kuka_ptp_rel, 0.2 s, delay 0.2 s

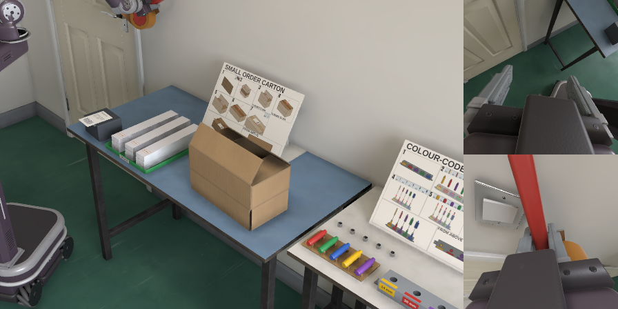R joints 42 35 44 64 -34 -45 75, 597 -556 1177, 92 -31 -22, -35 -48 -80, 26. L joints 3 31 23 104 -101 -41 34, 472 65 1096, 20 -63 -75, -95 -31 0, 94. Torso joints 875. Base. Camera -1787 -1472 2014, 82 19 -54, 23 -97 0

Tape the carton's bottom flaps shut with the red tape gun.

R: PTP_REL {A1 -0.77, A2 -1.00, A3 -1.02, A4 0.06, A5 -9.29, A6 -3.64, A7 -2.49}
R: GRIP(0.0)
